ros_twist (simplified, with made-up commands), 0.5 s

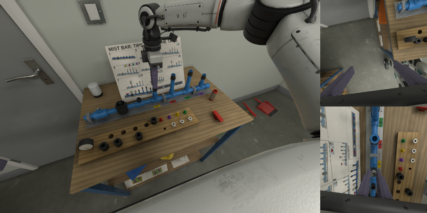R 563 -133 141, 0 0 -100, -100 8 0, 18. L 320 385 189, 0 0 -100, 0 -100 0, 128. Base. Head -18 49. Camera 144 -24 466, 63 -21 -75, -31 -95 0

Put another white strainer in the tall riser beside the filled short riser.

right_twist: {linear: {x: -0.004, y: -0.002, z: 0.029}, angular: {x: 0.00, y: 0.00, z: 0.00}}
right_gripper: {position: 0.034}
left_twist: {linear: {x: 0.000, y: 0.000, z: 0.000}, angular: {x: 0.00, y: 0.00, z: 0.00}}
left_gripper: {position: 0.128}
cmd_vel: {linear: {x: 0.000, y: 0.000}, angular: {z: 0.000}}
head: {pan: 0.00, tilt: 0.00}
